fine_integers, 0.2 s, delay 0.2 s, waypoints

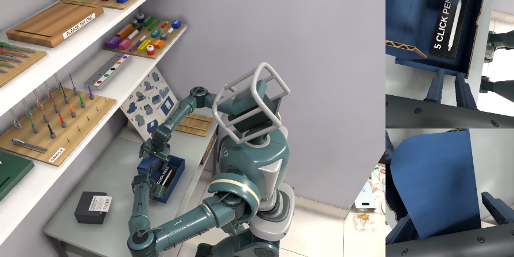R 474 3 891, 33 0 -95, 95 -2 33, 110. L 400 117 830, 0 -43 -90, -100 1 0, 21. Base. Camera -53 819 1984, 27 -68 -68, -93 -36 -1
47448,341,89127,20604,20238,3426,11000,40039,11673,83049,19644,-19808,4485,2072,0,0,0

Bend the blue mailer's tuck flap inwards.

48982,467,86622,19447,19239,5190,11000,39993,11794,81895,19717,-19843,4306,2038,-24,-15,-3
